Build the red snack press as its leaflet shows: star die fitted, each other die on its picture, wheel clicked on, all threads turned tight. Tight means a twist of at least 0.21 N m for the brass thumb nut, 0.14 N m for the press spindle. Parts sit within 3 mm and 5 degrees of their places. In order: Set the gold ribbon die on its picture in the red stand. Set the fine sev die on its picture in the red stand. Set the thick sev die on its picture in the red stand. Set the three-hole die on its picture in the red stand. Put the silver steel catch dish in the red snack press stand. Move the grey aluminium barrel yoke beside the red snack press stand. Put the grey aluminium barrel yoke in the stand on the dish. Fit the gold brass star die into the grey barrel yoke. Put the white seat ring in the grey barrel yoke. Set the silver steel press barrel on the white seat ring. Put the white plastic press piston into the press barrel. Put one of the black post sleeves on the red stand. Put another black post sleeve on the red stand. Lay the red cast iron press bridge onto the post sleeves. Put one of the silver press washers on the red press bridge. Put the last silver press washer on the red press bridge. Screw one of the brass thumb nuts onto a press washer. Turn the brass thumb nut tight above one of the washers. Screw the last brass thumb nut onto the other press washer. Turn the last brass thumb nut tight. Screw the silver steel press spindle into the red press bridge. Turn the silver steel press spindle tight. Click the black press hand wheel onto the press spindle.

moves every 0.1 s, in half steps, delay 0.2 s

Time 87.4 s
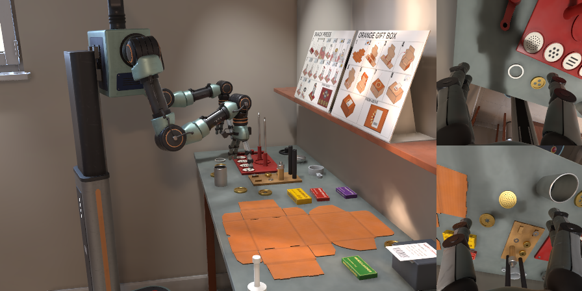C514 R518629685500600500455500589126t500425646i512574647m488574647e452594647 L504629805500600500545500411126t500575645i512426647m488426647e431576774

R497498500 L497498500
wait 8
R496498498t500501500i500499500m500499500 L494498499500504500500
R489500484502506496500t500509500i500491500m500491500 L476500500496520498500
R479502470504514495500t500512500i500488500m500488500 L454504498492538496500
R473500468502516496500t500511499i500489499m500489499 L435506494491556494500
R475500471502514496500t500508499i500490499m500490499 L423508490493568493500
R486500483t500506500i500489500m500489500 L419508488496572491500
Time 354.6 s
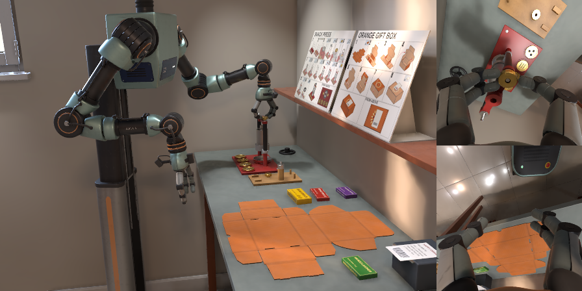C514 R468629596514599498513500599074t500454645i512545647m488545647e381567601 L549602756499600500423500436027t500523629i512479631m488478630e474563770

L499498498502390499500
L499498498500390500500
L499498498500388500500
L499498498500388500500
L499498498500388500500
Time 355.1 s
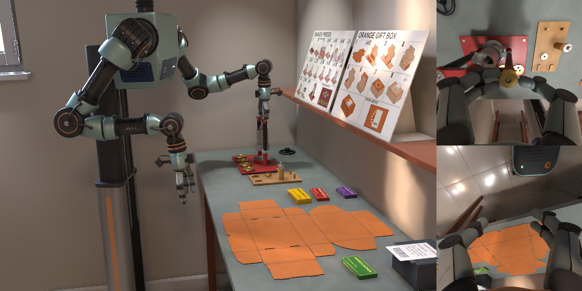C514 R468629596514599498513500599074t500454645i512545647m488545647e381567601 L549602756499600500527500404027t500523629i512479631m488478630e474563770

L498500501502388499500t500497500i500502500m500501500
L498500501502420499500t500495500i500505500m500505500
L499498498500466500500t500498500
L496498498500522500500t500501500i500501500m500505500
L496498498500576500500t500498498i500502498m500501499
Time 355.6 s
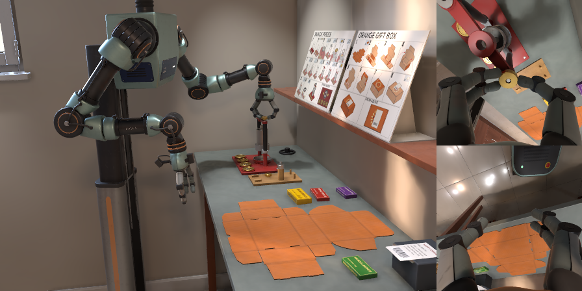C514 R468629596514599498513500599074t500454645i512545647m488545647e381567601 L550602756500600500587500452022t500520630i512481631m488481631e474563770

L498498497500604500500t500493496i500505497m500502498
L498498497500610500500t500489495i500508496m500505497
L496496498500614500500
L496496498500612500500i500509496m500507497
L496496498499612498500
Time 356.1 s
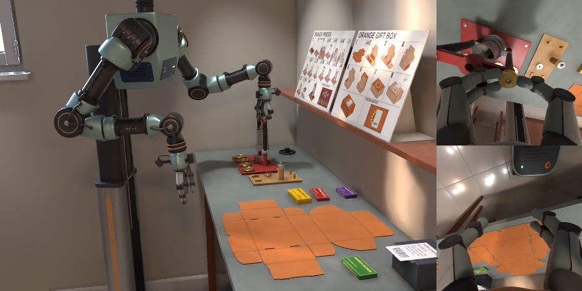C514 R469629596514599498513500599074t500454645i512545647m488545647e381567601 L549602756500600500516501401021t500519629i512481631m488481630e474564770

L496496498499610498500
L497496500500612500500
L497496500500612500500
L497496500500614500500
L497496500500610500500
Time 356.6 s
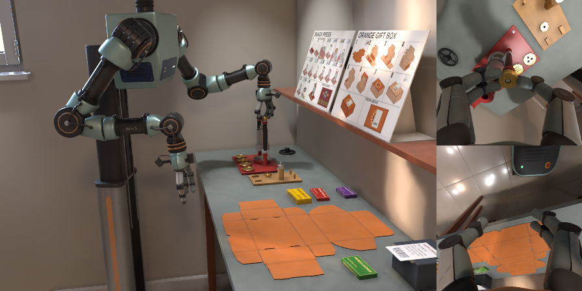C514 R468629596514599498513500599074t500454645i512545647m488545647e381567601 L549603756500600500421500438021t500519629i512481631m488481630e473563770

L497496500500610500500
L497496500500612500500
L497496500500612500500
L497496500500612500500
L497496500500612500500
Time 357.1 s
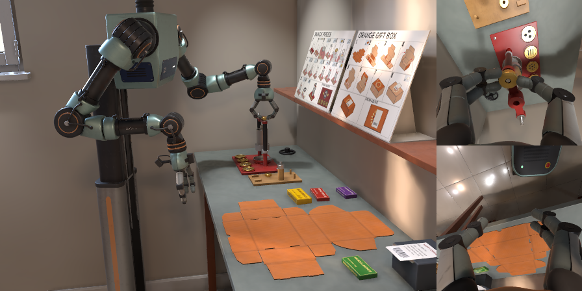C514 R469629596514599498513500599074t500454645i512545647m488545647e381567601 L549603757500600500407500538021t500519629i512481631m488481630e473563771

L497496500500612500500
L497496500500612500500
L499496498500614500500
L499496498500612500500
L499496498502612499500
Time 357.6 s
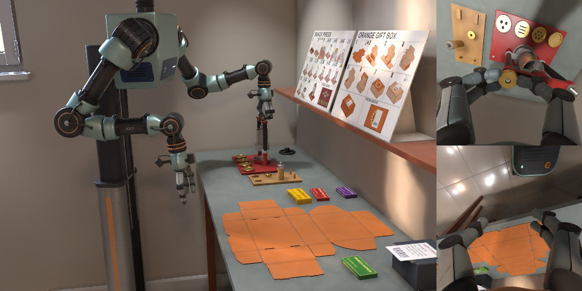C514 R469629596514599498513500599074t500454645i512545647m488545647e381567601 L550603757500600500488500599021t500519629i512481631m488481630e474563771

L498496497502612499500
L496496498500612500500
L496496498500612500500
L498496497500612500500
L496496498500610500500
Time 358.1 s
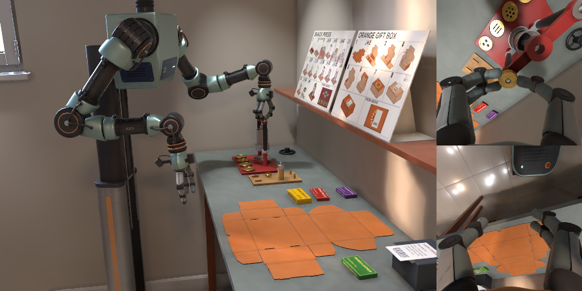C514 R469629596514599498513500599074t500454645i512545647m488545647e381567601 L550603757500600500575500567021t500519629i512481631m488481630e474563770

L496496498500590500500
L497496500502548499500
L497496500
Lt500494497i500507497m500506497
hold
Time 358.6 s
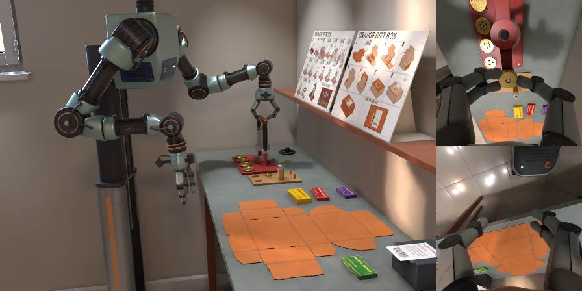C514 R468629596514599498513500599074t500454645i512545647m488545647e381567601 L550603756500600500600500500021t500519629i512481631m488481630e474563770

L497496500500502500500i500506497
L497496500500504500500
Lt500497499i500504499m500503499
L497496500499498498500t500499500i500501500m500501500
L497496500499476498500t500501500i500499500m500499500
L497496500500432500500t500502500i500498500m500497500
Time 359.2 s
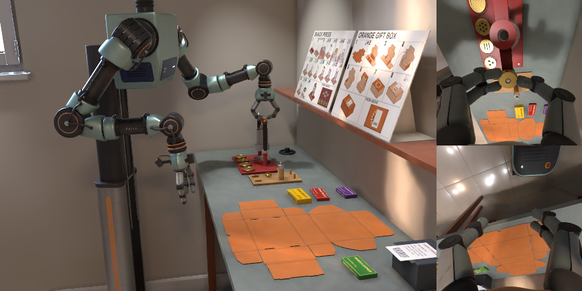C514 R468629596514599498513500599074t500454645i512545647m488545647e381567601 L550603756500600500600500499022t500520629i512481631m488481630e474563770

L496496501500400500500t500502499
L496496501500392500500
L497498500500388500500m500500499
L497498500500388500500i500499499m500501500
L497498500500388500500
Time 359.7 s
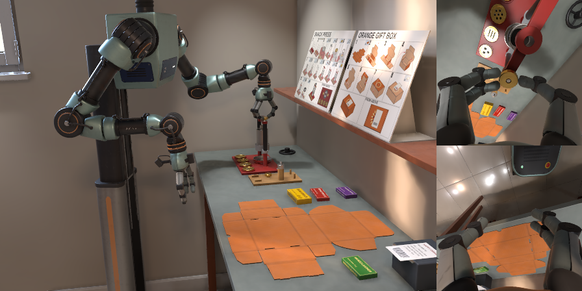C514 R468629596514599498513500599074t500454645i512545647m488545647e381567601 L550602757500600500574500567027t500523629i512479631m488478631e474563771

L497498500500388500500
L496498498500388500500m500499500
L494498499500388500500
L496498498500386500500
L496498498500388500500
